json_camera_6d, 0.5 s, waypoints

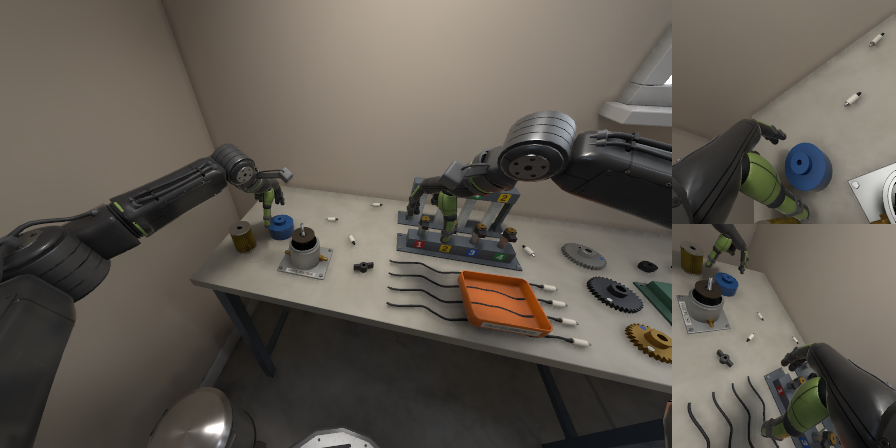R 194 -2 472, 1 77 64, -37 -59 72, 82, tips 15 -2 124, 23 95 126, 6 95 125, -10 40 66, -21 39 60. L -183 -38 661, -1 76 65, -12 64 -76, 94, tips 15 9 124, 24 -100 126, 6 -102 125, -10 -41 59, -22 -40 54. Base. Head -6 40. Camera 1336, 0 -76 -65
{"right": {"position": [0.194, -0.002, 0.472], "rotation": [-0.929, 0.241, -0.282, -0.371, -0.590, 0.717], "gripper": 0.082, "thumb": [0.015, -0.002, 0.124], "index": [0.023, 0.095, 0.126], "middle": [0.006, 0.095, 0.125], "ring": [-0.010, 0.040, 0.066], "little": [-0.021, 0.039, 0.060]}, "left": {"position": [-0.183, -0.038, 0.661], "rotation": [0.993, 0.082, -0.086, -0.118, 0.641, -0.759], "gripper": 0.094, "thumb": [0.015, 0.009, 0.124], "index": [0.024, -0.100, 0.126], "middle": [0.006, -0.102, 0.125], "ring": [-0.010, -0.041, 0.059], "little": [-0.022, -0.040, 0.054]}, "base": [0.000, 0.000, 0.000], "head": [-0.104, 0.700]}

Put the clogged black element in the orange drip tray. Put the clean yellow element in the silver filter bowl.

{"right": {"position": [0.067, -0.022, 0.487], "rotation": [-0.925, 0.245, -0.289, -0.379, -0.588, 0.715], "gripper": 0.081, "thumb": [0.015, -0.001, 0.125], "index": [0.023, 0.094, 0.126], "middle": [0.006, 0.095, 0.125], "ring": [-0.010, 0.040, 0.066], "little": [-0.021, 0.039, 0.059]}, "left": {"position": [-0.263, -0.027, 0.598], "rotation": [0.993, 0.081, -0.087, -0.118, 0.639, -0.760], "gripper": 0.095, "thumb": [0.015, 0.009, 0.124], "index": [0.024, -0.102, 0.126], "middle": [0.006, -0.103, 0.125], "ring": [-0.010, -0.041, 0.064], "little": [-0.021, -0.039, 0.059]}, "base": [0.000, 0.000, 0.000], "head": [-0.104, 0.699]}
